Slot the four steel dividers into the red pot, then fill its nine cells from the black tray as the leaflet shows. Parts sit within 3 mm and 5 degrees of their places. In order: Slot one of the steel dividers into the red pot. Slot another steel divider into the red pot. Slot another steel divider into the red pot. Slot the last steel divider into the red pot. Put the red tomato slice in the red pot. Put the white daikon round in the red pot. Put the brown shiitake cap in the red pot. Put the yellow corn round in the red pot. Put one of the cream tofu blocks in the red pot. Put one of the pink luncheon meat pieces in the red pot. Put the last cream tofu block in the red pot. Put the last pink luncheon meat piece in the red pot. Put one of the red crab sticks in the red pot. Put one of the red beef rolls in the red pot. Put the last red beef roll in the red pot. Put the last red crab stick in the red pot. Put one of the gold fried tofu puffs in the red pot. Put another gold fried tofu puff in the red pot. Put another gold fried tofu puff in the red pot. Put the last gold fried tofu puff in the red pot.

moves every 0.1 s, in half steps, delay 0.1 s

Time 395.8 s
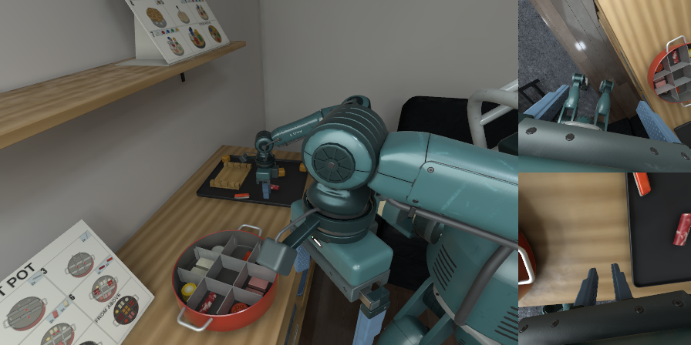C531 R495657467500600500526500597023e566577455 L512584303500600500456500590110e577542267

R541504590502536501500e522504503
R540504583500534500500
R533502570500530500500
R525502551500520500500
R513502530500512500500
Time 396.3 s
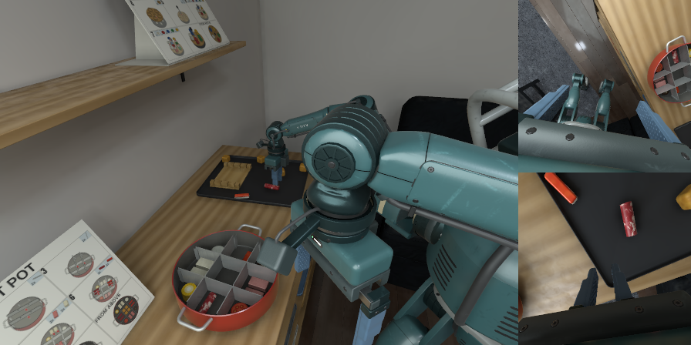C531 R505658487499600500552500585023e570578456 L512584304500600500456500590110e577542267

R504500512
hold
hold
B498498502
B491492506
B482484512
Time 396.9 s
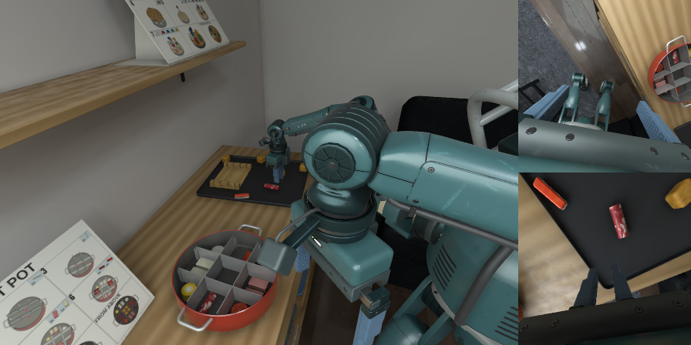C531 R505658489500600500554500584023e569579457 L513584304500600500456500590110e578543269

R501502503500500500500 B474476518
B469471522
B466469524
B467470523
B470473520
